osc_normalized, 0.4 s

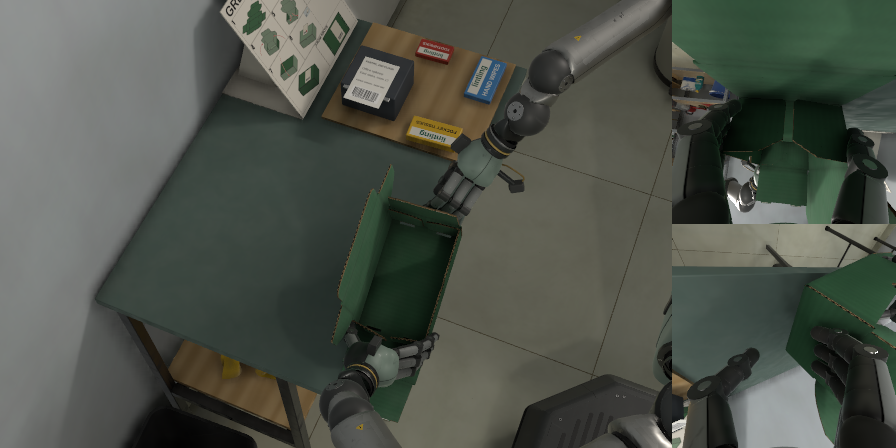R 539 -145 909, 46 48 -75, -26 88 41, 63, tips 0 -38 145, 23 38 146, 0 43 147, -23 40 146. L 532 111 844, -1 -82 -58, 100 0 -1, 126, tips 0 81 142, 23 -57 149, 0 -70 146, -23 -73 147. Base. Camera 284 731 2371, 24 -45 -86, -92 -40 -5

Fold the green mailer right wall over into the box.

[-0.034, 0.231, 0.029, -0.107, 0.381, -0.141, 0.15, 0.000, -0.043, 0.007, 0.000, -0.003, 0.001, 0.000, -0.015, 0.003, 0.000, 0.001, 0.001, -0.002, 0.001, 0.001, 0.000, 0.000, 0.000, -0.89, 0.000, 0.000, 0.000, 0.000, 0.000, 0.000, 0.000, 0.000, 0.000, 0.000, 0.000, 0.000, 0.000, 0.000, 0.000]
